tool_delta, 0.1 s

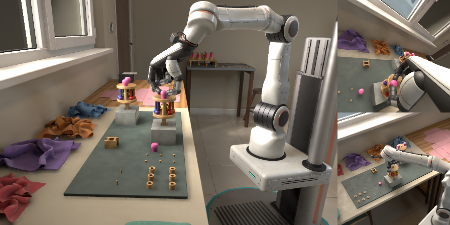R -12 220 903, 0 100 0, -75 0 66, 7, tips 22 45 154, 26 85 156, 9 62 91, -14 58 81, -31 58 74. Base. Camera 410, 0 30 95, 100 -1 0

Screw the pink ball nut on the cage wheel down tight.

R500499501500499518493t503508497i501492497m500502498r500502498l500500499 B500500500
